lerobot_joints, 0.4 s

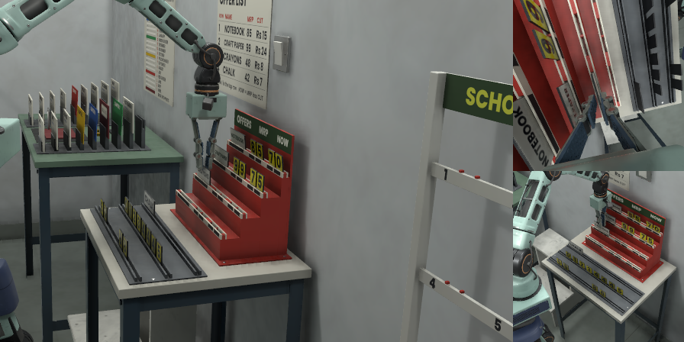R joints -40 50 -18 80 17 52 -89, 547 279 149, 0 0 -100, -96 -29 0, 12. Torso joints 433. Base. Camera 509 -1495 572, 10 97 -24, 99 -9 5
{"j1.pos": -39.6, "j2.pos": 50.4, "j3.pos": -17.6, "j4.pos": 80.1, "j5.pos": 16.8, "j6.pos": 52.2, "j7.pos": -89.2, "grip.pos": 9, "t1.pos": 433.2, "forward.pos": 0.0, "left.pos": 0.0, "turn_left.pos": 0.0}

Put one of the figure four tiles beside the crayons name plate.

{"j1.pos": -39.4, "j2.pos": 44.0, "j3.pos": -19.0, "j4.pos": 89.1, "j5.pos": 16.9, "j6.pos": 49.7, "j7.pos": -93.0, "grip.pos": 15, "t1.pos": 433.0, "forward.pos": 0.0, "left.pos": 0.0, "turn_left.pos": 0.0}
